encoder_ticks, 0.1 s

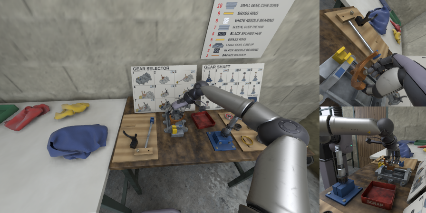R joints 109 47 68 78 -42 -66 -64, 540 -131 80, -1 1 -100, 11 99 1, 26, tips 12 20 104, 18 59 105, 3 59 105, -11 59 102. Torso joints 659. Base. Camera 133 -8 520, 75 -6 -66, -7 -100 0
3293,2577,2821,2935,1569,1294,1322,26,12,20,104,18,59,105,3,59,105,-11,59,102,659,0,0,2048

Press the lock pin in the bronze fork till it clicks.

3276,2577,2814,2932,1564,1306,1308,27,12,20,104,17,59,105,4,59,105,-11,59,102,659,0,0,2048
